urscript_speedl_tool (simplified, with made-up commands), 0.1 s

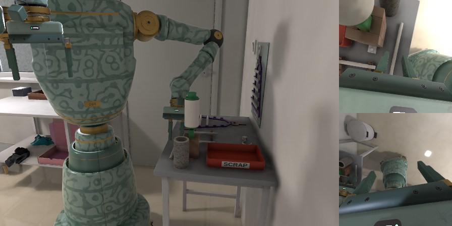R -314 77 589, 0 100 0, -94 0 -35, 110. L 20 372 869, -9 90 -43, -98 -1 18, 33. Base. Camera 416, 0 30 96, 100 1 0

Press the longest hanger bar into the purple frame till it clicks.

right: speedl(in_tool([0.000, 0.000, 0.000, 0.00, 0.00, 0.00]), a=5)
right: rq_move(0)
left: speedl(in_tool([-0.036, 0.000, 0.067, -0.02, 0.00, 0.04]), a=5)
left: rq_move(178)
set_base([0.000, 0.000, 0.00])
